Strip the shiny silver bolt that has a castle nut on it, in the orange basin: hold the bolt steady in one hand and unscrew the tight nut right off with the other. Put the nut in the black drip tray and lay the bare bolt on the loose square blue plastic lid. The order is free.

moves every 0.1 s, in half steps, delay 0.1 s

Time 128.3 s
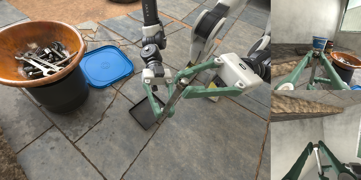C557 R529593288508496400600501508021e509534404 L529557291405497470470502595022e664535282

hold
hold
hold
hold
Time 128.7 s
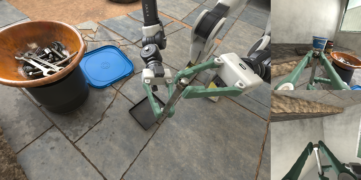C557 R529593288508496400600501508021e509534404 L529557291405497470470502595022e664535282

hold
hold
hold
hold
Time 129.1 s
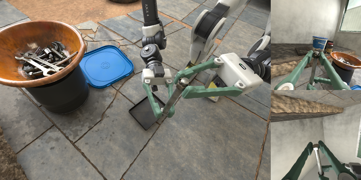C557 R529593288508496400600501508021e509534404 L529557291405497470470502595022e664535282

hold
hold
hold
hold
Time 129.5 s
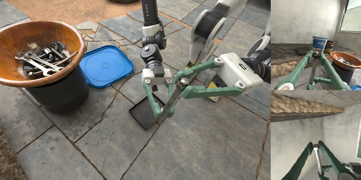C557 R529593288508496400600501508021e509534404 L529557291405497470470502595022e664535282

hold
hold
hold
hold
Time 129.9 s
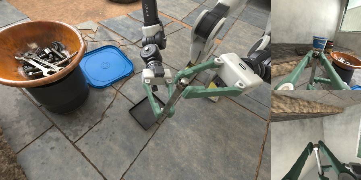C557 R529593288508496400600501508021e509534404 L529557291405497470470502595022e664535282

hold
hold
hold
hold
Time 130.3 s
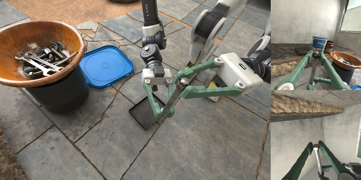C557 R529593288508496400600501508021e509534404 L529557291405497470470502595022e664535282

hold
hold
hold
hold
